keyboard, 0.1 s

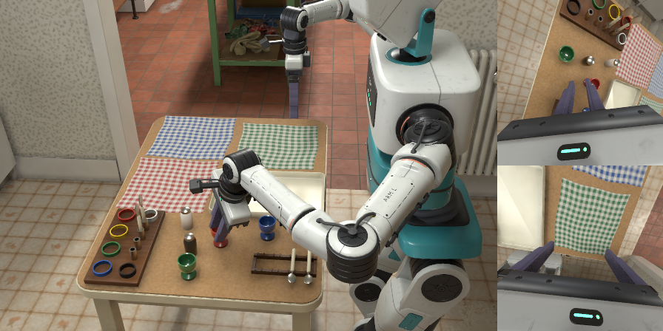R 98 848 1519, 0 100 0, 9 0 100, 128. L -115 906 1024, -27 92 30, -33 -38 86, 27. Base. Camera 1017, -3 58 82, 100 5 0

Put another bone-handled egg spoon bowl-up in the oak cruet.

L> d9 f3 s1 i1 q2 l2
